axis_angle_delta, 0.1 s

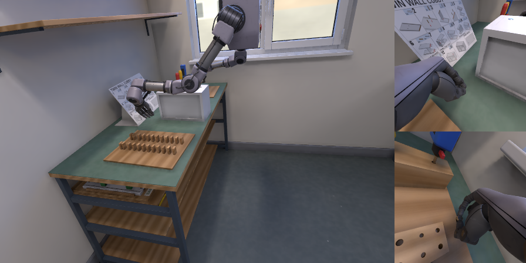R 440 -596 853, 0 0 -100, 71 -70 0, 3, tips 15 33 108, 22 56 110, 5 45 64, -12 42 58, -27 39 52. L 555 220 902, -37 -34 -87, -77 63 9, 0, tips 15 -41 124, 21 -51 126, 5 -50 125, -11 -51 122, -29 -52 110. Base. Camera -121 1349 1417, 29 -83 -47, -96 -27 -11

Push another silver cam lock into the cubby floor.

right position: 0.1 0.8 0.8; rotation: 0.87 0.47 0.15 0.2; gripper: 0.0; thumb: 0.1 0.3 -0.1; index: 0.0 -0.4 -0.2; middle: 0.0 0.0 0.0; ring: 0.0 -0.1 0.1; little: 0.0 -0.1 0.1
left position: 0.0 0.0 0.0; thumb: 0.1 -0.3 -0.1; index: 0.0 0.3 -0.1; middle: 0.0 0.1 -0.1; ring: -0.1 -0.1 0.0; little: 0.0 0.0 0.0
base: 0.0 0.0 0.0
